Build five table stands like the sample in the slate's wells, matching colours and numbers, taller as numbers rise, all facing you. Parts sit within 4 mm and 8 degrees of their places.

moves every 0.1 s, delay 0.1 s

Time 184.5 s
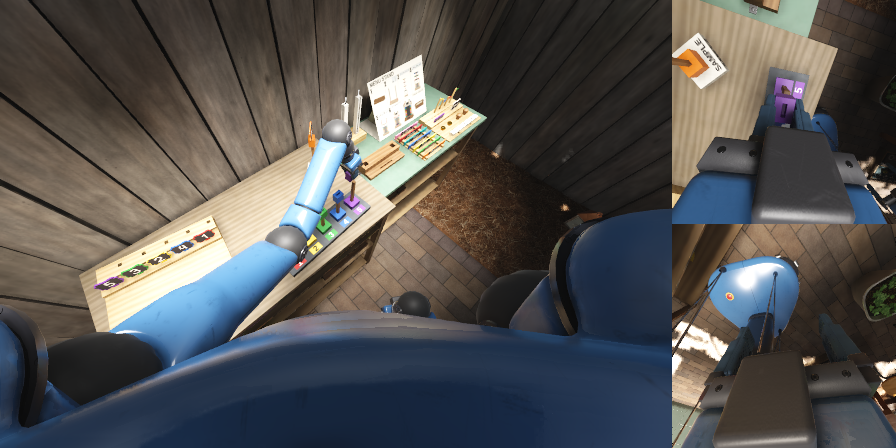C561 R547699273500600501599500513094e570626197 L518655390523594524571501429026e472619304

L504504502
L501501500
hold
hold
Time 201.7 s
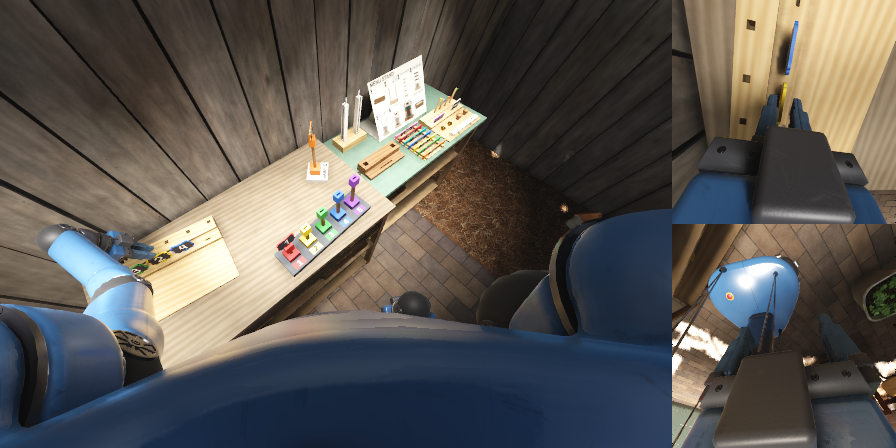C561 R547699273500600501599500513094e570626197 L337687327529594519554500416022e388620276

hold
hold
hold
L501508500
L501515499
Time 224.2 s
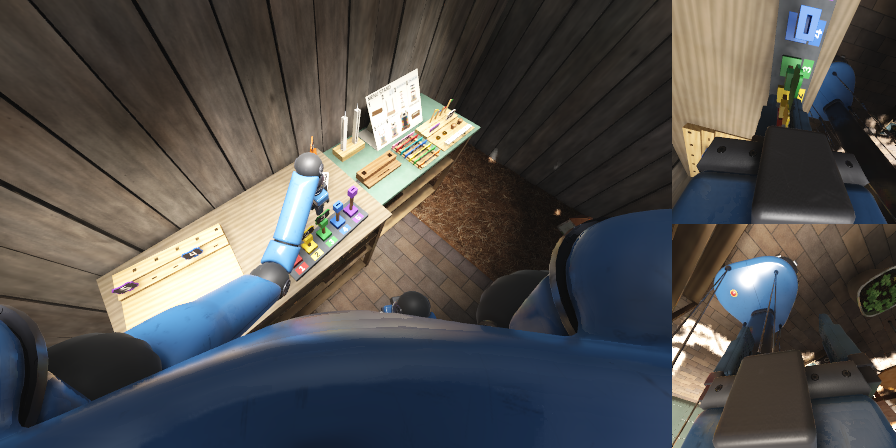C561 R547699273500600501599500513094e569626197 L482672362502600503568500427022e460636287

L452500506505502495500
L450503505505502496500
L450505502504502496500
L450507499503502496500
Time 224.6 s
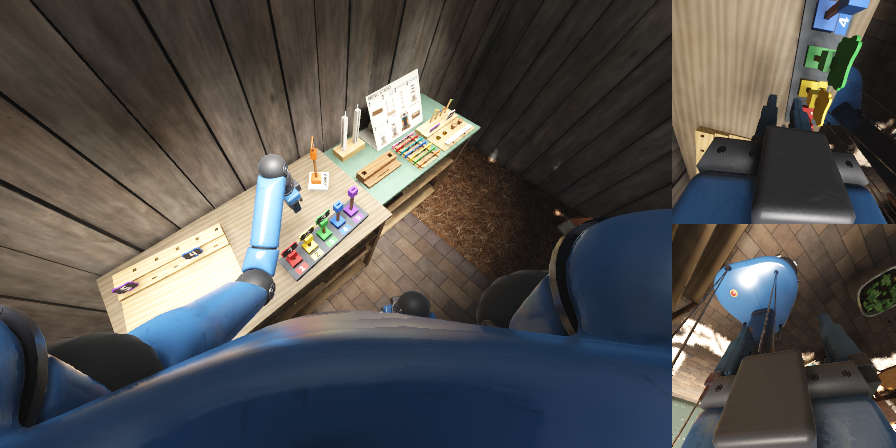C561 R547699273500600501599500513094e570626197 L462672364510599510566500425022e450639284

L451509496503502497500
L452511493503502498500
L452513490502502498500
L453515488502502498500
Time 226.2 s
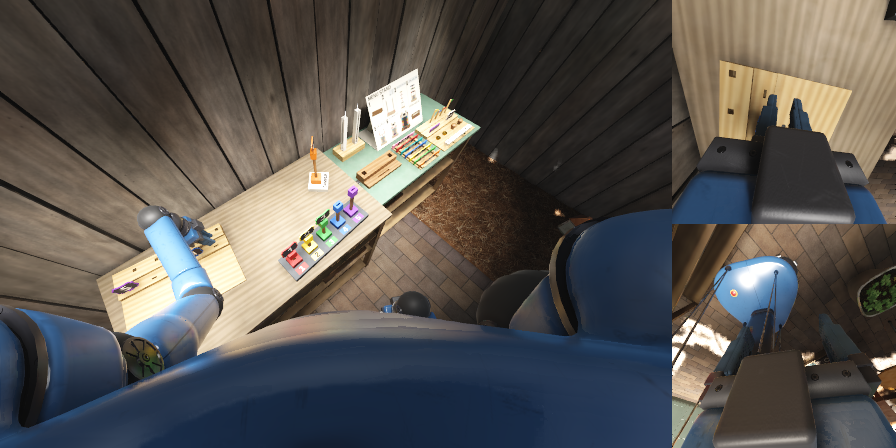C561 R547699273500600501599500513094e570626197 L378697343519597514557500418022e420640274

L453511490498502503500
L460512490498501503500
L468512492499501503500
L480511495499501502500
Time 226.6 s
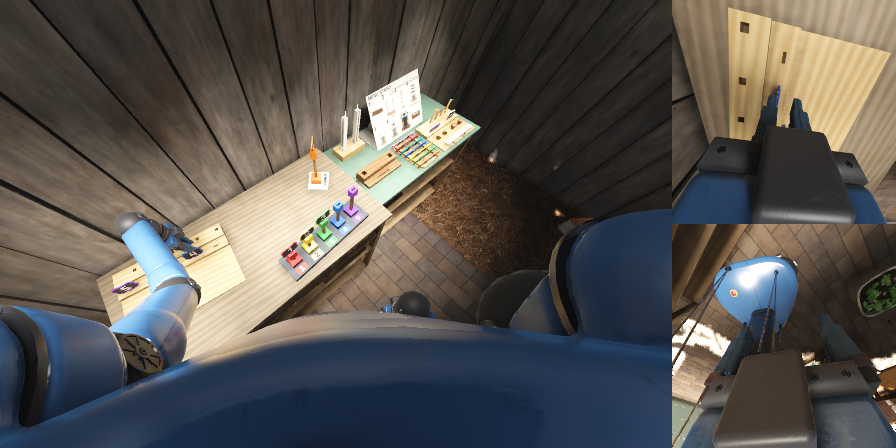C561 R547699273500600501599500513094e570626197 L359702339516598510554500416022e408633278

L490509497
L497505499500500501500
hold
L500500500
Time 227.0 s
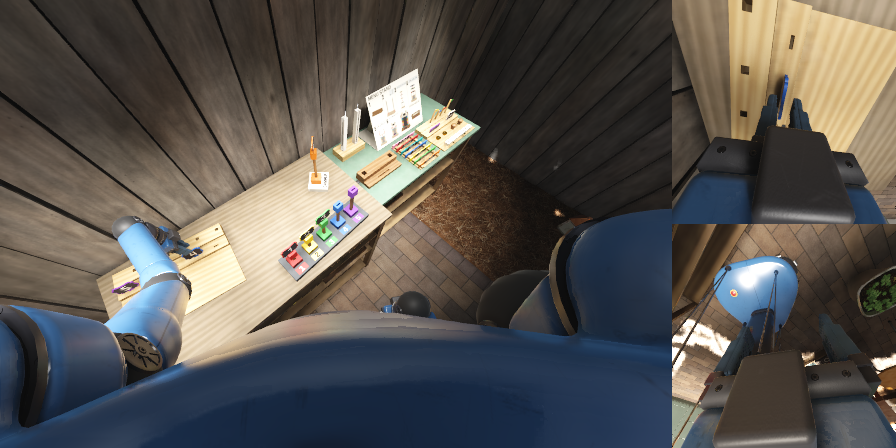C561 R547699273500600501599500513094e570626197 L355705338515598510554500416022e404630280

hold
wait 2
L500508500
L500516500
L500517500
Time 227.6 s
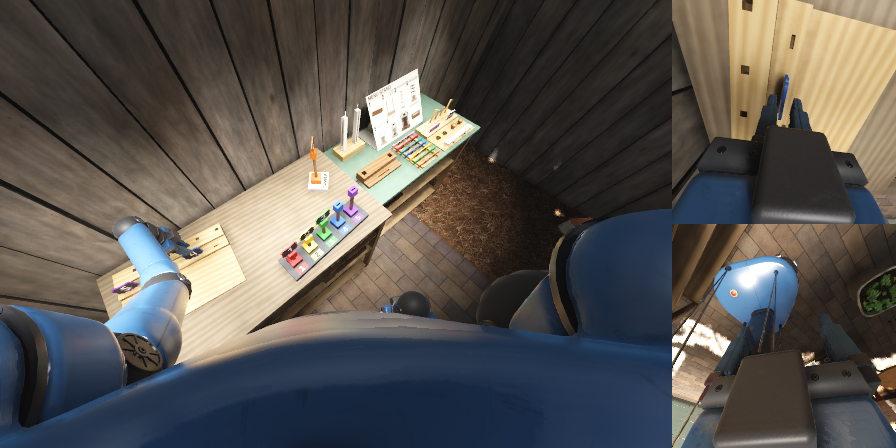C561 R547699273500600501599500513094e570626197 L354707338515598510554500416022e403630280

L499514501
L500510501
L500507500
hold
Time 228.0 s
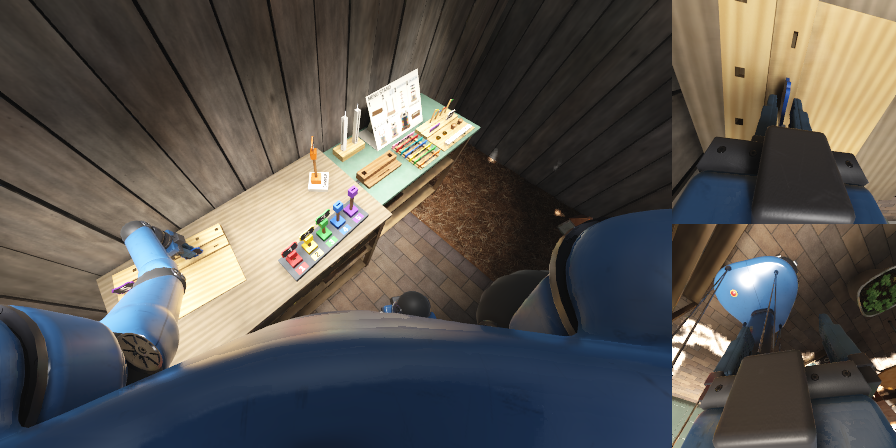C561 R547699273500600501599500513094e570626197 L355713338515598510554500416022e401627282

L500500500
hold
L500500499500500500479
L500500500
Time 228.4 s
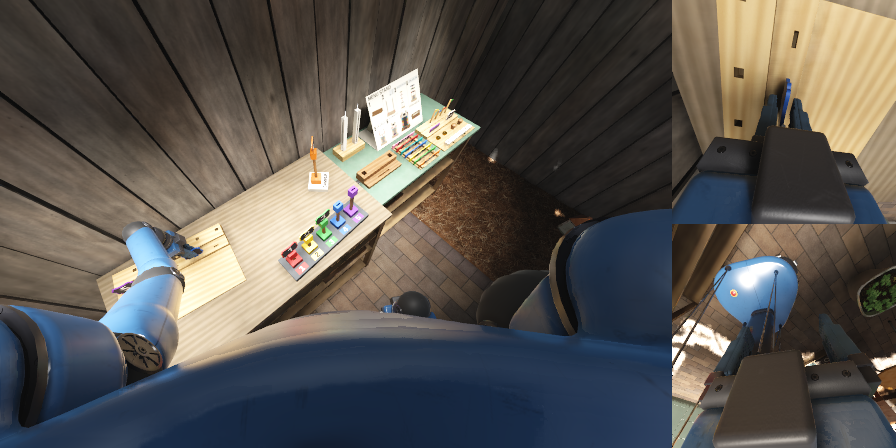C561 R547699273500600501599500513094e570626197 L354714338515598510554500416022e401627282

hold
hold
hold
hold
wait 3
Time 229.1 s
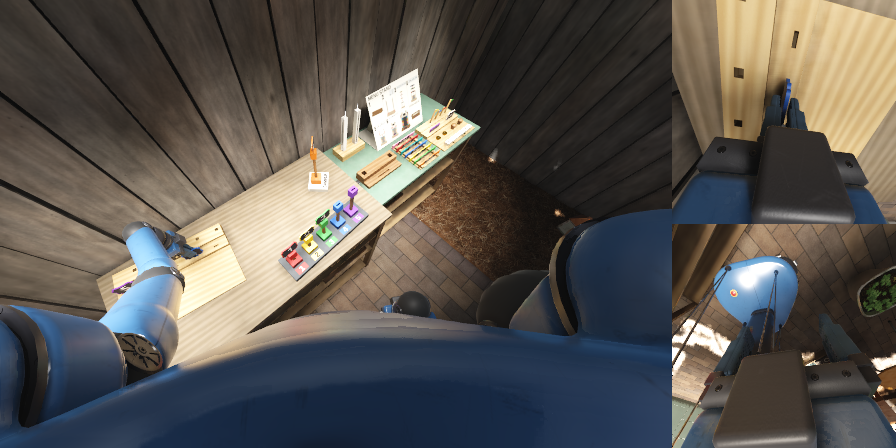C561 R547699273500600501599500513094e570626197 L354714338515598510554500416006e401627282

hold
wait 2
L500490500
L501481500
L508480502
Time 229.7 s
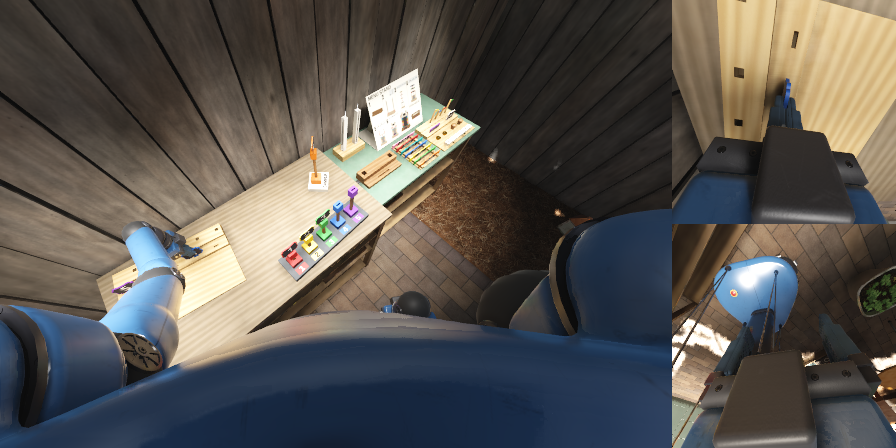C561 R547699273500600501599500513094e570626197 L354713338515598510554500416005e401628282

L519483505500499500500
L531484509
L541483512499499500500
L546483513499498500500
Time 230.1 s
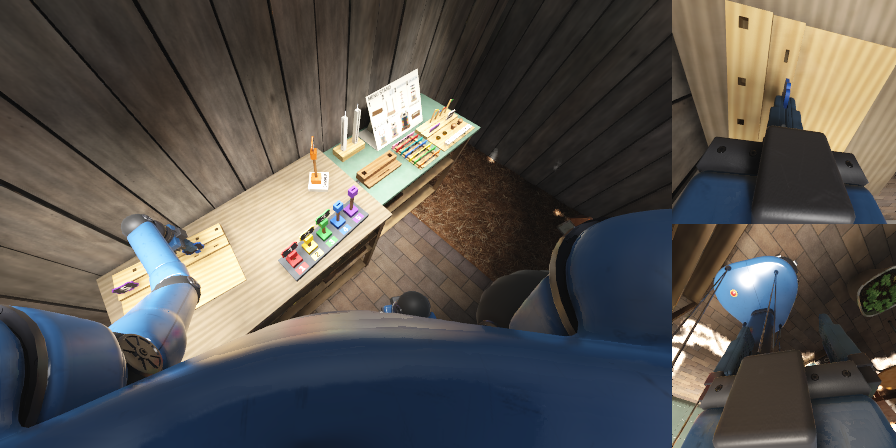C561 R547699273500600501599500513094e570626197 L362705340514598510555501416005e409634278

L548484513500498499500
L549485514500498499500
L548485514500498500500
L547486515500498500500
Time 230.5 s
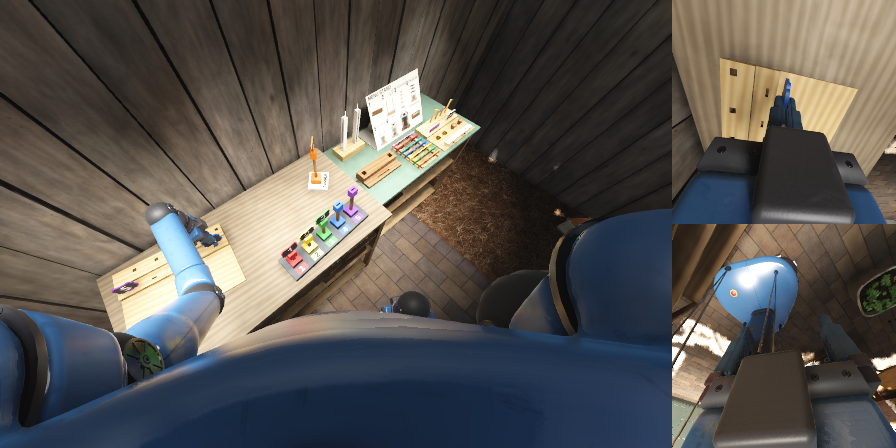C561 R547699273500600501599500513094e570626197 L383697346513599510557500418005e421640275

L548486516500498499500
L548485517
L547485516500499499500
L547486517500498499500
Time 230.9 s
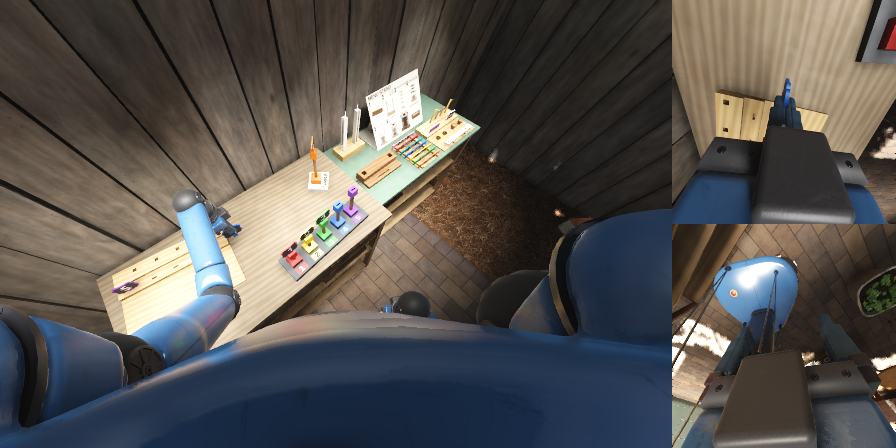C561 R547699273500600501599500513094e570626197 L404691352513599510559500420005e430642275

L547486517500498500500
L547485517500498500500
L547485517500498499500
L547486517500498499500
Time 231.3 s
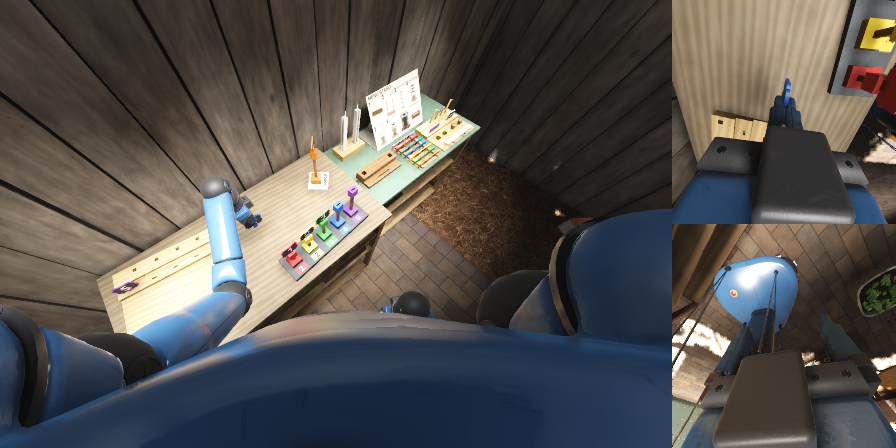C561 R547699273500600501599500513094e570626197 L425685360512599510562500421005e437642277

L547486517
L548485516501499500500
L548485514501498500500
L548485513500498499500
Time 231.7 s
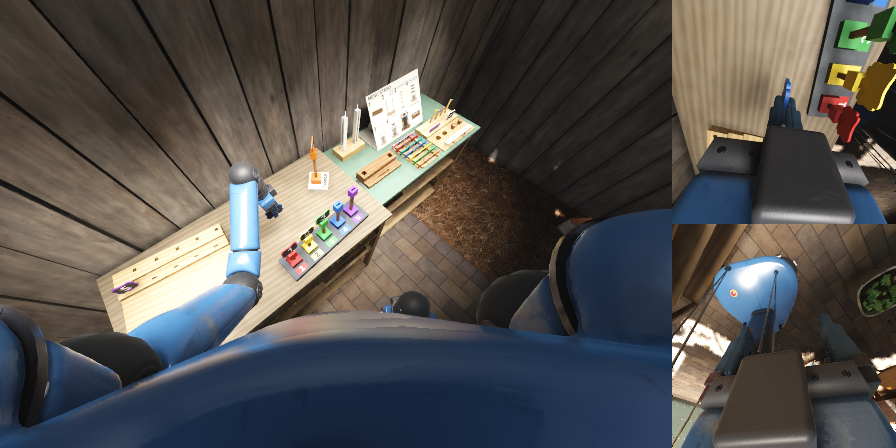C561 R547699273500600501599500513094e570626197 L446678367512599511564501423005e443640283

L548486512500498499500
L549485511
L549485509500498500500
L549485507
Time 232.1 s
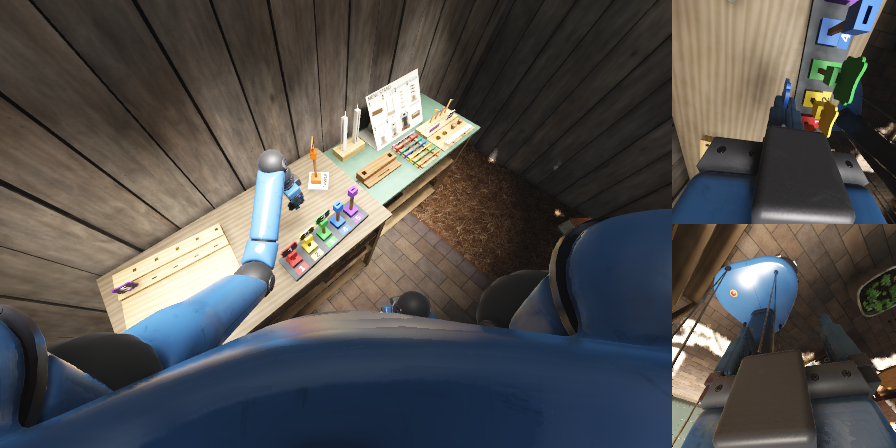C561 R547699273500600501599500513094e570626197 L468672372512599512566501425005e451636289

L550485506500498499500
L550488506
L548492505501498499500
L541499504
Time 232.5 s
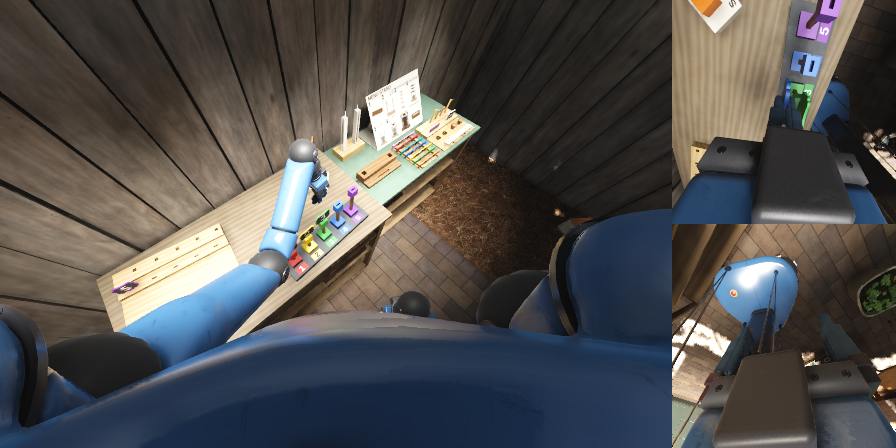C561 R547699273500600501599500513094e570626197 L490666375512599512568500427005e461631294

L532506503500499500500
L519510502
L508511500
L501508500
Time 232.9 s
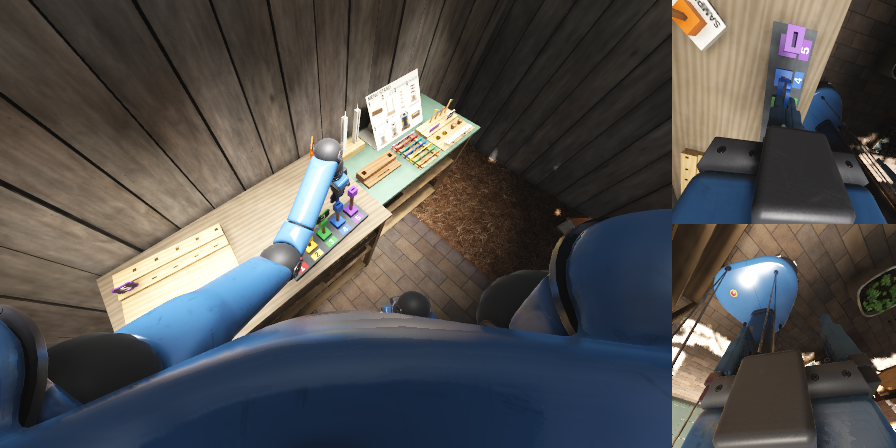C561 R547699273500600501599500513094e570626197 L504668376512599512570500428005e468628297

hold
hold
hold
hold
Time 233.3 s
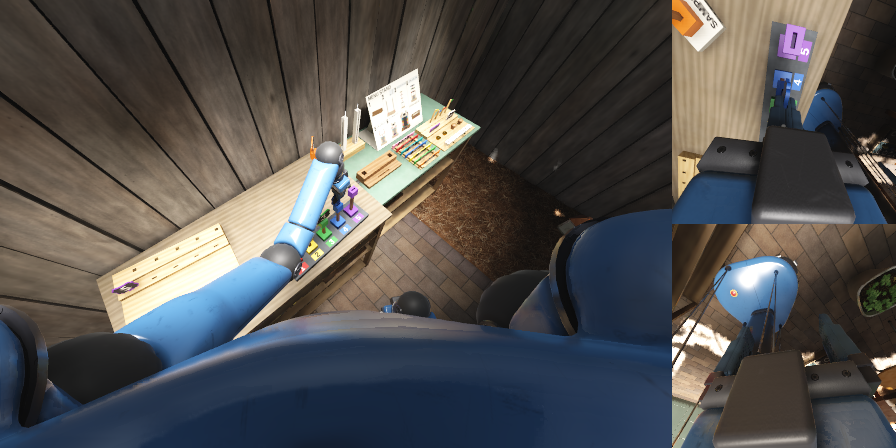C561 R547699273500600501599500513094e570626197 L505670376512598512570500428005e468628296

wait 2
L500501500
L500502500
L500504500
L500505500
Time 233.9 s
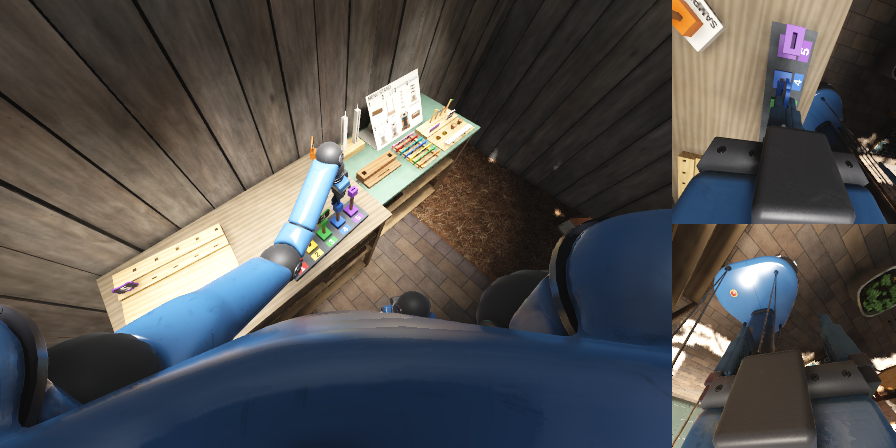C561 R547699273500600501599500513094e570626197 L505670376512598512570500428005e468628296

L500505500
L500505500
L500506500
L500506500
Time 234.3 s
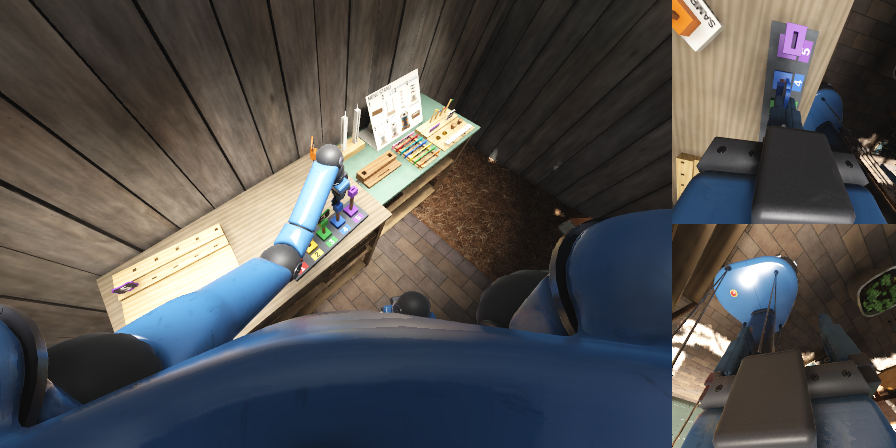C561 R547699273500600501599500513094e570626197 L505673376512598512570500428005e468628296

L500505499
L500505499
L500505500
L500504500
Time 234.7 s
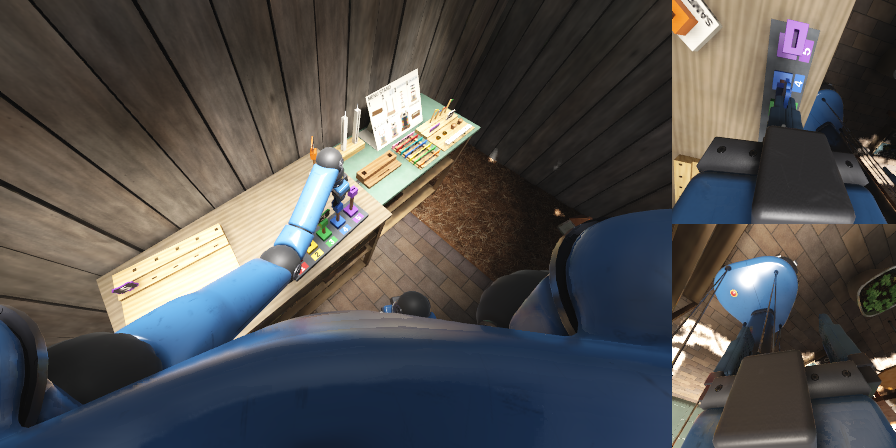C561 R547699273500600501599500513094e570626197 L505675376512598512570500428005e467629295

hold
hold
L500500500500500500513
hold
hold
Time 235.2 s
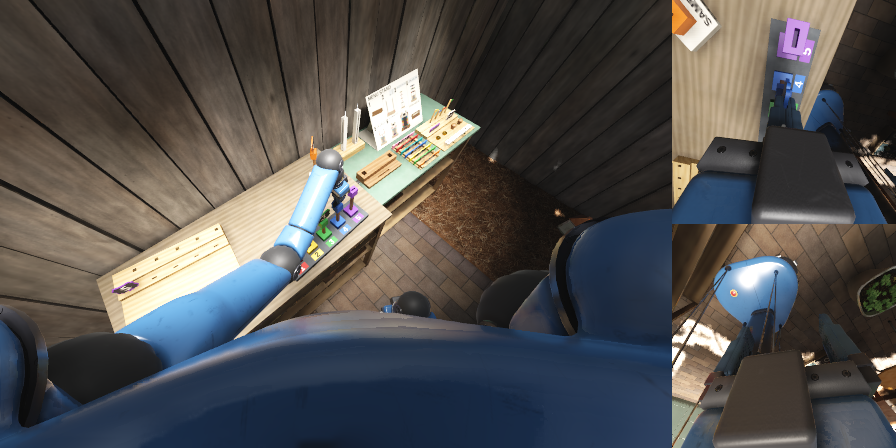C561 R547699273500600501599500513094e570626197 L505676376512598512570500428005e467629295

hold
hold
hold
hold
hold
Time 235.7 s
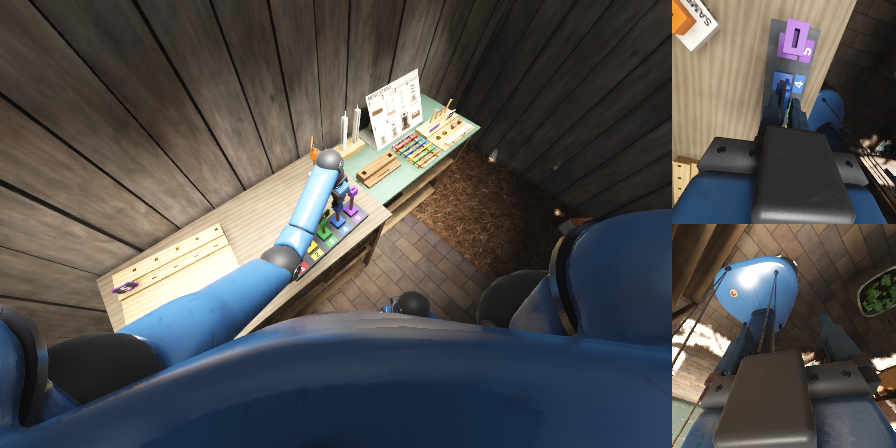C561 R547699273500600501599500513094e570626197 L505677376512598512570500428018e467629295

hold
hold
L500488500
L499477500500500500504
L495475499
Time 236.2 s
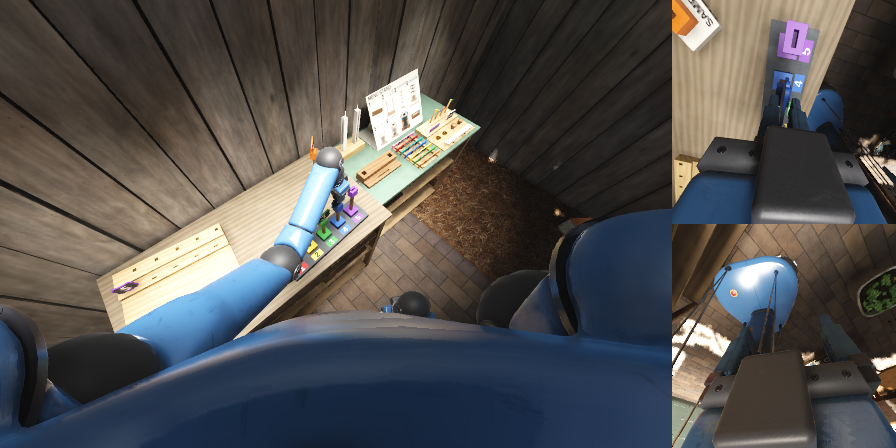C561 R547699273500600501599500513094e570626197 L505673376512598513570500428018e467629295

L489479497
L476486496
L462493494499501500500
L453500492
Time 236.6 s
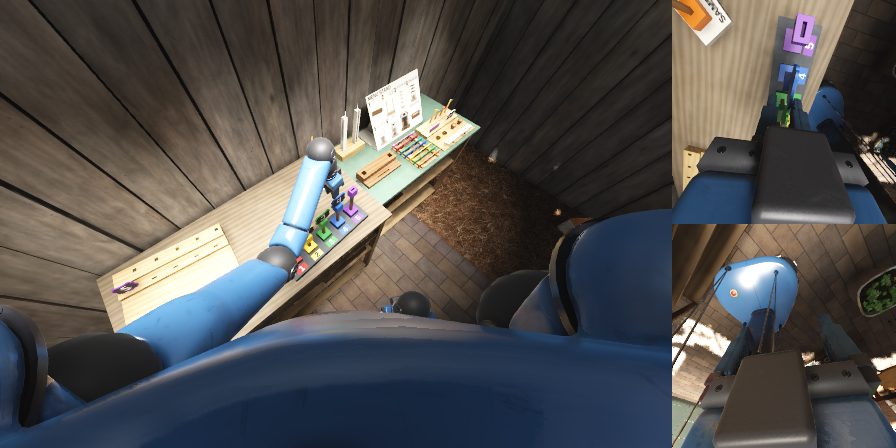C561 R547699273500600501599500513094e569626197 L497665375512598512569500428022e465629296

L449505491499502501500
L449508490
L449510490499501501500
L450511490499501501500
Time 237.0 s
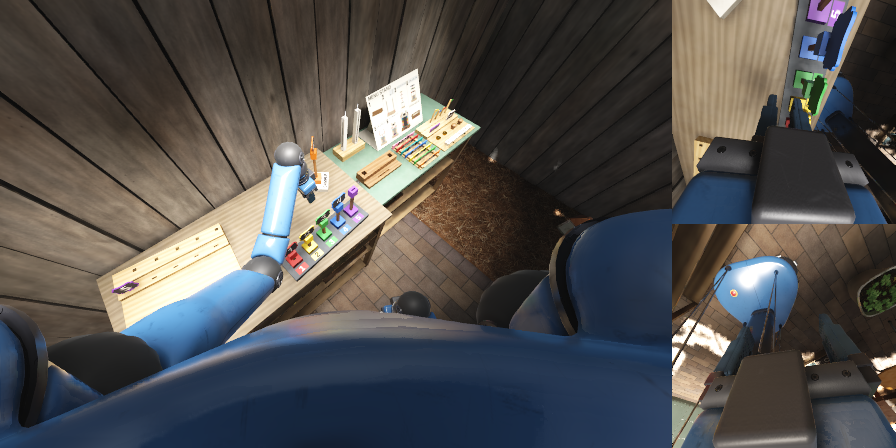C561 R547699273500600501599500513094e570626197 L475667371512599511568500426022e456635291

L450510490500502501500
L449509489499502502500
L449508489
L449507488499501501500
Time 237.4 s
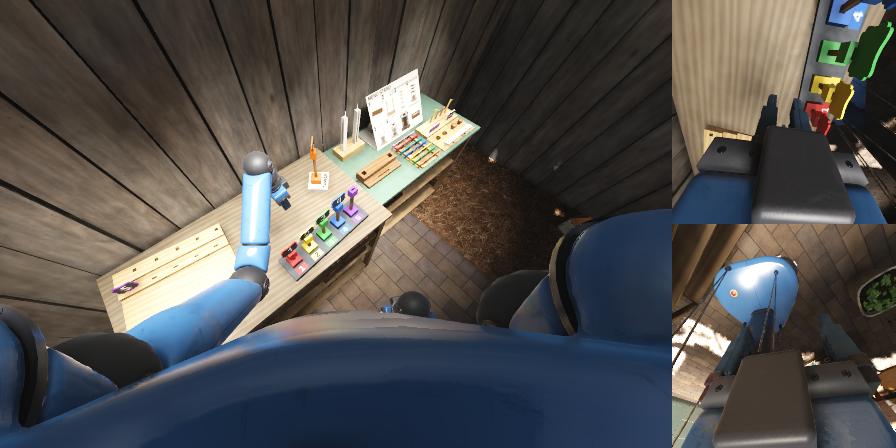C561 R547699273500600501599500513094e570626197 L452672367511599509566500425022e446638286

L449506488
L449506487499501502500
L449505487499502502500
L449503487
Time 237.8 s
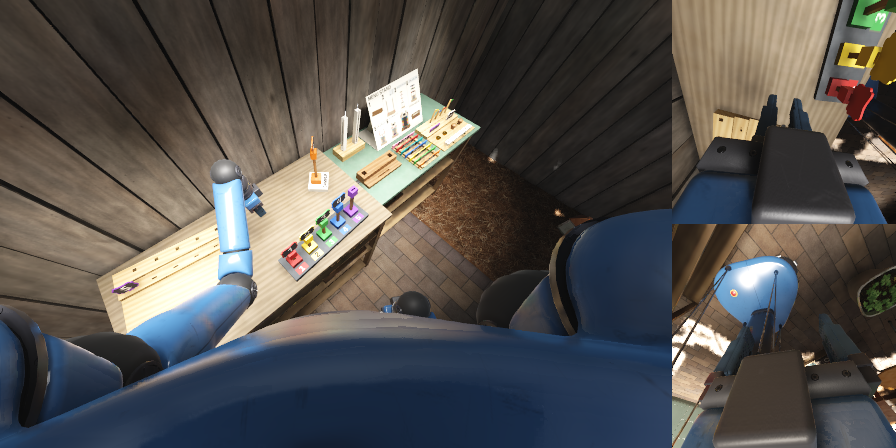C561 R547699273500600501599500513094e570626197 L430675361510599508564500423022e439640282

L449503486499501501500
L449503485499501502500
L450502485499501502500
L450500485499501501500
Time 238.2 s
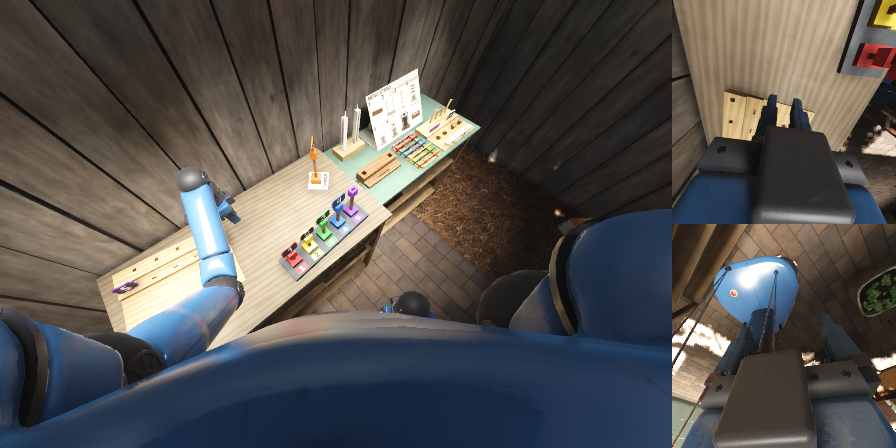C561 R547699273500600501599500513094e570626197 L407676355508599507563500422022e431640280

L450500484499502501500
L450500483
L450499483499501502500
L450498482499501502500
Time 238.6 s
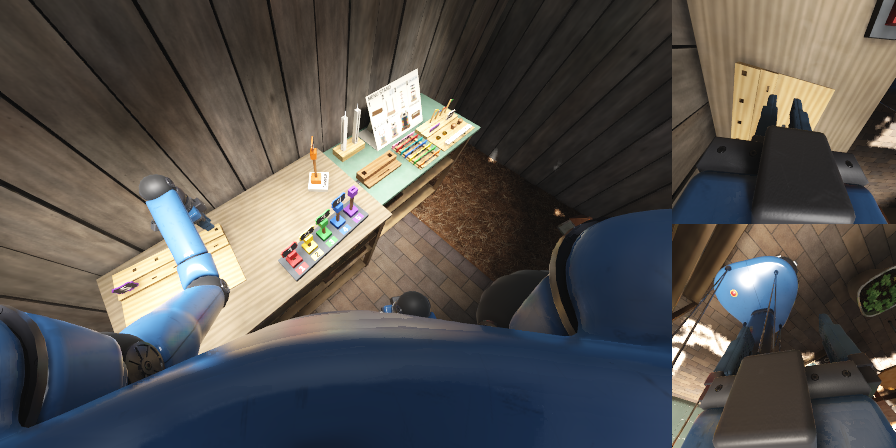C561 R547699273500600501599500513094e570626197 L385676348508600506561500421022e422638280

L451498481499501502500
L452497480500502502500
L452496479
L452495477499501501500
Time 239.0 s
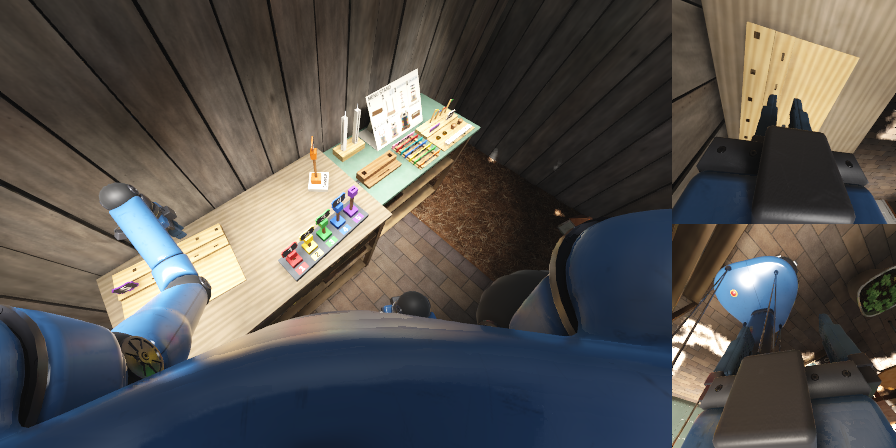C561 R547699273500600501599500513094e570626197 L363675340506600505559501419022e413635279

L453494477498501502500
L454493476499501502500
L455492474499501501500
L455491473499501501500
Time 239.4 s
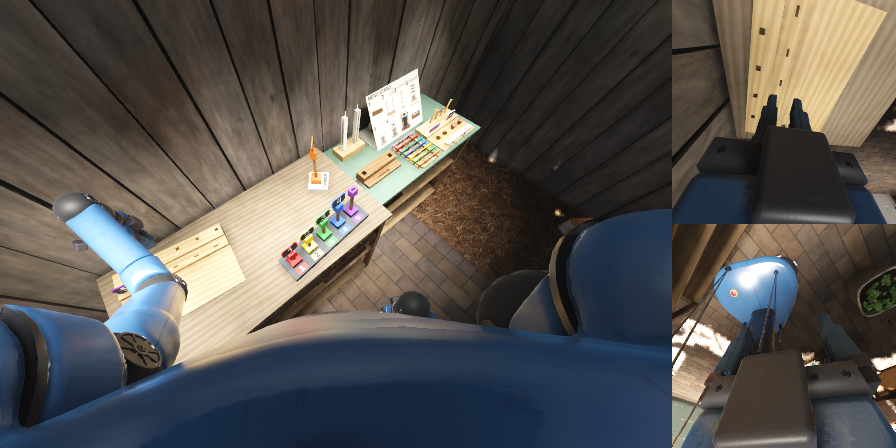C561 R547699273500600501599500513094e570626197 L342673330504600503558500418022e402629278

L456489473499502502500
L457488471
L458489471499501502500
L458489471499501502500
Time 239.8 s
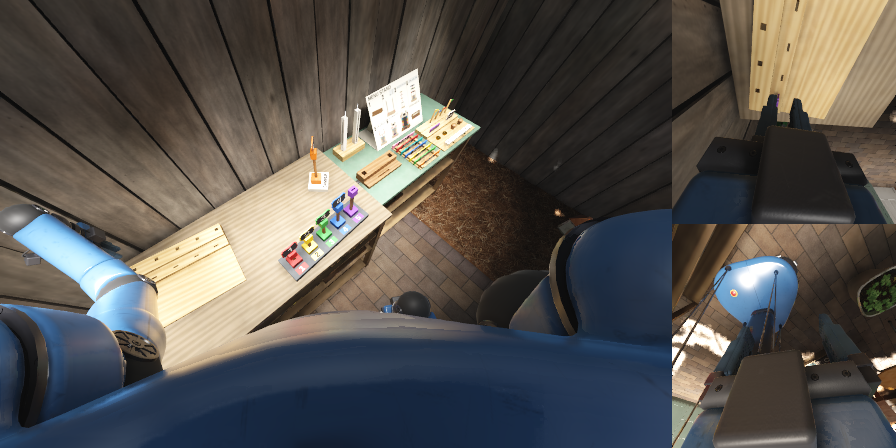C561 R547699273500600501599500513094e570626197 L322668317503600502556500417022e390622276

L460489472499501501500
L464490475500501501500
L471492480500501502500
L480495486
